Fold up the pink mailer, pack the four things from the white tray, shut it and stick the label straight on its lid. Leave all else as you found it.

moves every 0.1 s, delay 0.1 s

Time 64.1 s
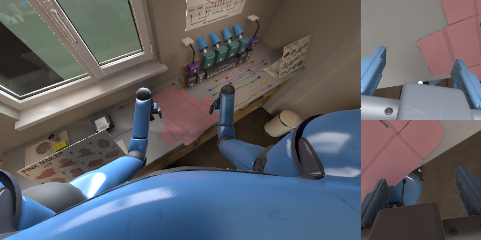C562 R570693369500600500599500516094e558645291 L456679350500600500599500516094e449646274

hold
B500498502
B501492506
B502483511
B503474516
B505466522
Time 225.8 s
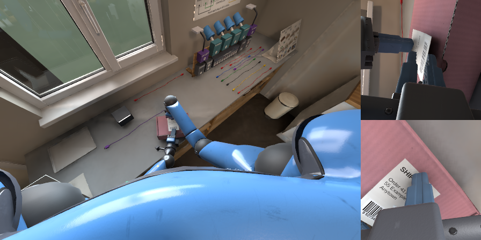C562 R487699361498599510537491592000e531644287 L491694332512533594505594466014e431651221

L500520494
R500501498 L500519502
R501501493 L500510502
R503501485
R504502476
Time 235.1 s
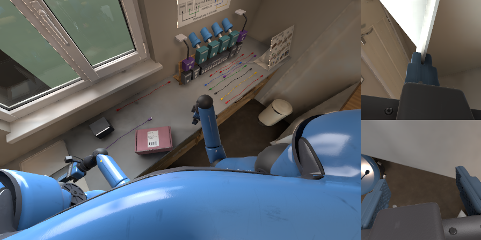C562 R529675350497597524537479590094e549653267 L346670250422502437554451432003e449654233

B533439502
B533441501
B532443501
B530446502
B528449502
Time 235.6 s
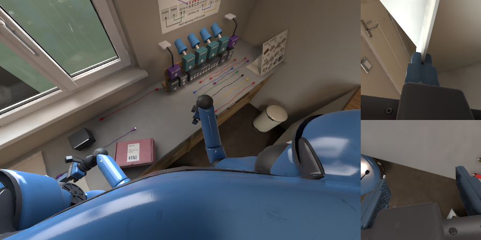C562 R528675350496597524538479590094e551653268 L346670249422502437554451432003e451654235

B526454501
B523459501
B519465501
B516472500
B512479500
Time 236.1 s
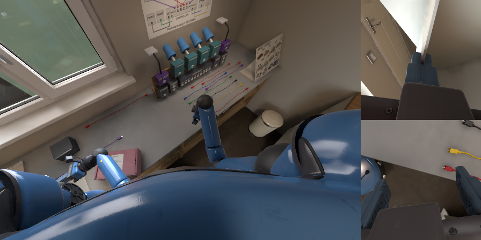C562 R528675350496597524538479590094e548653266 L346670249422502437554451432003e449654232

B508486501
B504493500
hold
hold
hold
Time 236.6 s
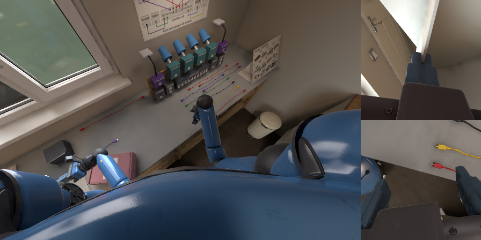C562 R529675350496597524538479590094e548653266 L346670249422502437554451432003e449654233

hold
hold
L496500507500500500500
L492500514
L489499517500501500500
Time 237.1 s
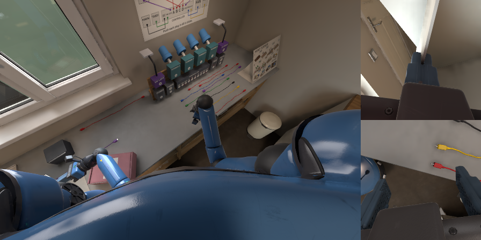C562 R529675350496597524538479590094e548653267 L345670250423502437554450432003e448654234

L490499516500502500527
L494499510
hold
hold
hold
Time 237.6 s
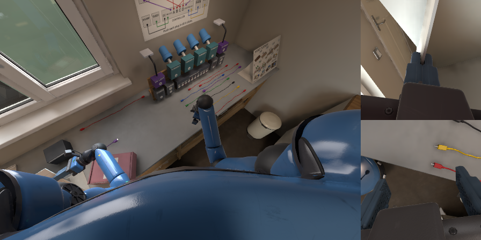C562 R529675350497597524537479590094e549653266 L342670257422502437554450432011e444654238

hold
hold
hold
L514500511500500500510
L527499522500500500515
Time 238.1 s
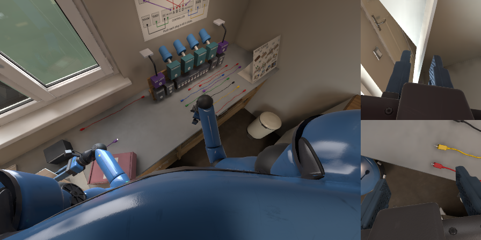C562 R529675350497597524537479590094e549653267 L343670257422502438554450432030e444654238

L531499525
L530497524500500500540
L527489521500500500540
L522482517500500500539
L513487510
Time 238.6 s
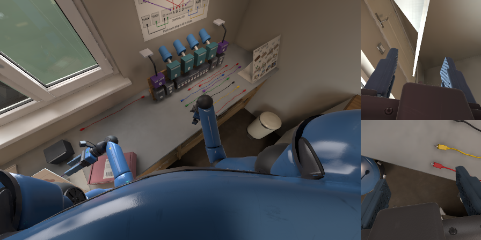C562 R529675350497597524538479590094e549653266 L357668269421502438553450431070e445654238

hold
hold
hold
hold
hold
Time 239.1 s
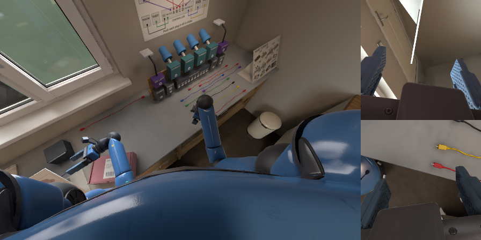C562 R529675350497597524537479590094e549653267 L361665272422502438553450431094e445654238

hold
hold
hold
hold
hold
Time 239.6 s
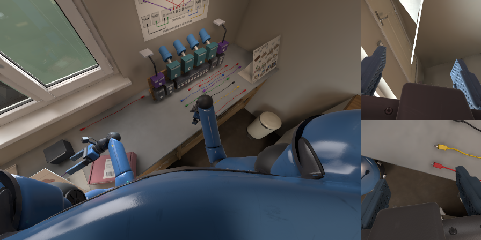C562 R529675350497597524537479590094e549653267 L361665272422502438553450431094e445654238

done
